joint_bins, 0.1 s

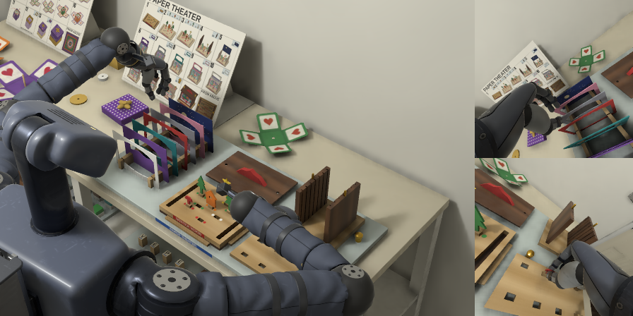R joints 75 43 -90 116 35 -85 91, 540 -154 864, 6 -1 -100, 97 -24 6, 0, tips 15 38 125, 16 54 126, 6 43 74, -10 40 66, -21 39 59. L joints 79 45 -58 69 65 -73 12, 702 341 1011, 0 0 -100, -99 12 0, 16, tips 15 -31 124, 23 -63 125, 6 -62 125, -10 -40 66, -21 -39 59. Torso joints 644. Base. Camera -488 -757 2066, 64 45 -62, 57 -82 -1

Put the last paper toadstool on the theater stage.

128 128 128 128 128 128 128 0 128 130 128 128 126 127 128 128 127 128 128 127 128 128 127 128 128 128 128 128 128 128 42 128 128 128 128 128 128 128 128 128 128 128 128 128 128 128 128 128 128 128
